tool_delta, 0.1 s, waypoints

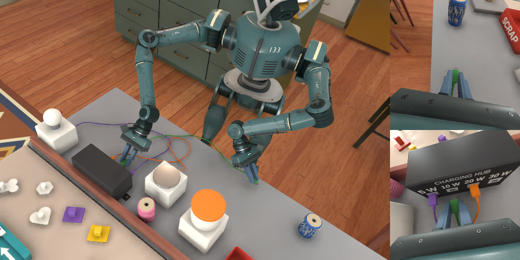R -149 1050 781, -38 77 -51, -81 0 59, 18. L 352 1043 734, 43 71 -56, -79 0 -62, 14. Base. Camera 1097, 8 73 68, 99 -12 0

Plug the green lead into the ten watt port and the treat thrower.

R506501502499500502489 L500500500500500500486 B500500500
